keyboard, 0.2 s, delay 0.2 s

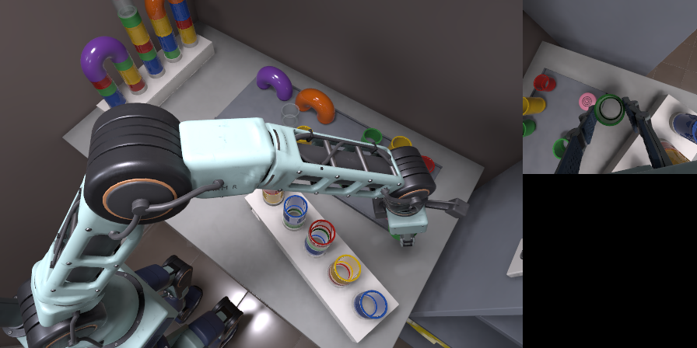R 280 671 186, 34 94 0, -1 0 -100, 53. Base. Camera 827, -4 90 43, 100 5 0

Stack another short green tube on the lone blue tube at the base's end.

> a21 r10 s38 x6
